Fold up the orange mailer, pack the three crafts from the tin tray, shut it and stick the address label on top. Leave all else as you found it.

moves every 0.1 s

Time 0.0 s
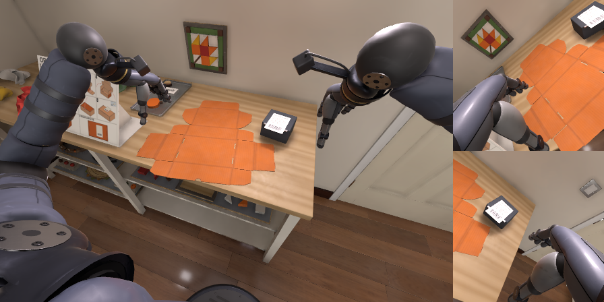C547 R555570338500600500538500593096t515488623i521606624m504606625r487607622l472604602e611546272 L446576367500600500462500408096t515512623i521394624m504394625r487393622l472396602e387579309

hold
R500498500 L500498500
R500492500e500492500 L500492500e500492500
R500484500e500484500 L500484500e500484499
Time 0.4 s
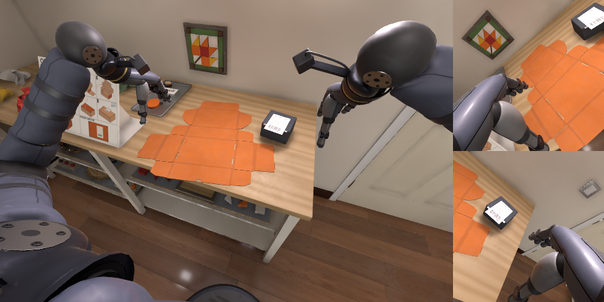C547 R555569338500600500538500593096t515488623i521606624m504606625r487607622l472604602e611547272 L446575367500600500462500408096t515512623i521394624m504394625r487393622l472396602e387580309

R500478499e500478500 L500478499e500478499
R500474499e500476500 L500474499e500476501
R501472500e499475500 L500472499e501475503
R500476500e500477500 L500476500e501478502
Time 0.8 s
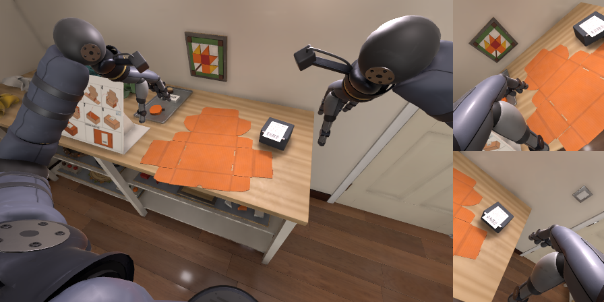C547 R555568338500600500538500593096t515488623i521606624m504606625r487607622l472604602e610546273 L446574367500600500462500408096t515512623i521394624m504394625r487393622l472396602e387579310

R500479500e500479500 L500479501e500479500
R500480500e500479500 L500480500e500479499
R500479500e500478500 L500478500e500478500
R500479499e500479500 L500479500e500479500
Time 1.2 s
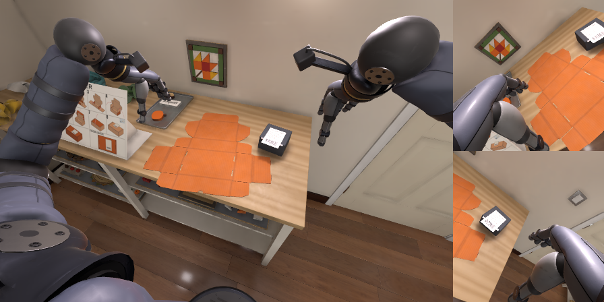C547 R555568338500600500538500593096t515488623i521606624m504606625r487607622l472604602e610546273 L446574367500600500462500408096t515512623i521394624m504394625r487393622l472396602e387579310

R500482499e501481500 L500482500e499481498
R500488500e501486499 L500488500e498485497
Le499493498
hold
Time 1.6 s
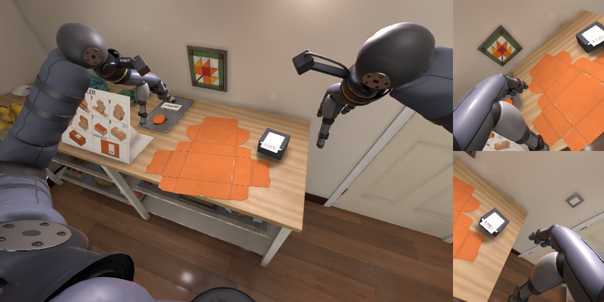C547 R555570338500600500538500593096t515488623i521606624m504606625r487607622l472604602e611546273 L446576367500600500462500408096t515512623i521394624m504394625r487393622l472396602e387579309

hold
hold
hold
hold
B500500505
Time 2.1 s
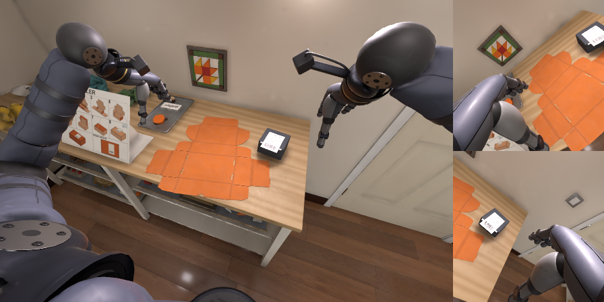C547 R555569338500600500538500593096t515488623i521606624m504606625r487607622l472604602e611546272 L446576367500600500462500408096t515512623i521394624m504394625r487393622l472396602e387579309

B500500512
B500500521
B500500529
L498500499 B500500536
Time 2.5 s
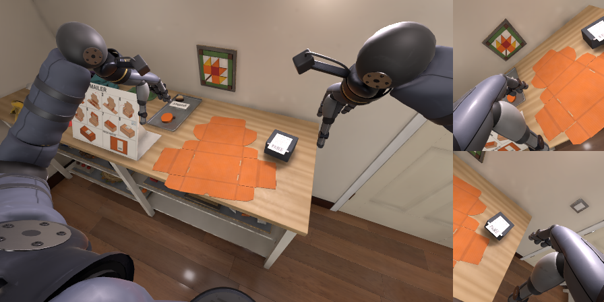C547 R555569338500600500538500593096t515488623i521606624m504606625r487607622l472604602e610546272 L446576367500600500462500408096t515512623i521394624m504394625r487393622l472396602e387579309

B500500543
R499500500 B500500549
B500500556
B500500562
